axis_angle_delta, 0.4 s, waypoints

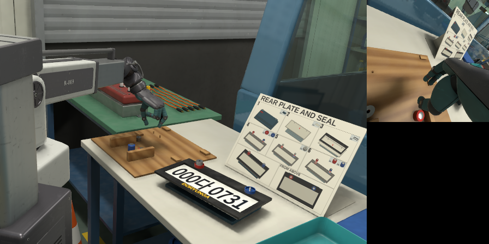R 732 -144 921, -1 0 -100, 7 -100 0, 36, tips 15 22 122, 24 73 123, 6 73 123, -9 31 78, -18 32 70. Base. Camera -648 -539 1444, 92 19 -34, 22 -97 8

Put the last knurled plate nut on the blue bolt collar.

position: 5.5 7.0 -2.5; rotation: 0.02 -0.03 1.00 15.3; gripper: 3.6; thumb: -0.1 0.0 -0.1; index: 0.0 0.1 0.0; middle: 0.0 0.0 0.0; ring: 0.0 0.0 -0.1; little: 0.0 0.0 0.0
base: 0.0 0.0 0.0
